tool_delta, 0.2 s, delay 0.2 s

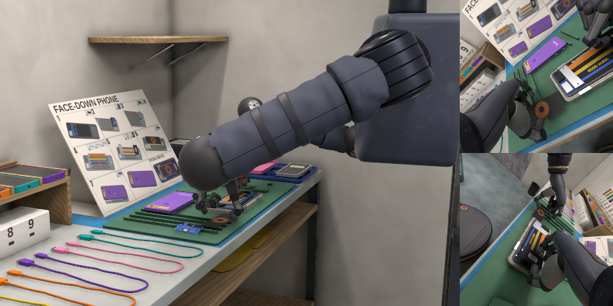R 29 408 1510, 0 100 0, -40 0 -92, 13, tips 17 26 107, 17 65 107, 6 43 69, -10 41 61, -21 40 55. L -26 417 1308, 1 100 -1, 91 -1 -41, 35, tips 15 -13 110, 16 -81 111, 7 -44 74, -10 -40 66, -22 -39 59. Base. Camera 1291, 0 20 98, 100 0 0

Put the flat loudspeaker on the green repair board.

R500501491500500500498t500501498i500497499m500501498r500500500l500500499 L500500500500500500501t500501501i500500500m500500500r500500500l500500500 B500500500
